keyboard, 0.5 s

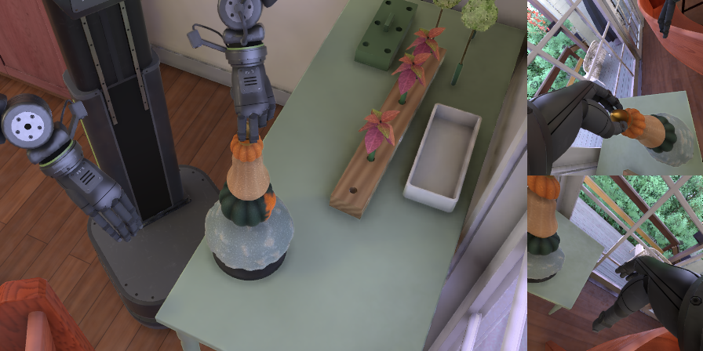R -240 805 497, 0 100 1, 84 0 -55, 81, tips 13 -10 103, 18 89 104, 3 89 105, -11 91 102, -24 88 86. L -27 763 636, -1 100 2, -19 -2 98, 19, tips 13 -23 104, 21 -54 106, 4 -55 105, -8 -33 51, -17 -33 46. Base. Camera 1179, 0 82 58, 100 0 0

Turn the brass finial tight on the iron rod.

L> d1 e39 x15 ring 0 0 -1 little 0 0 -2
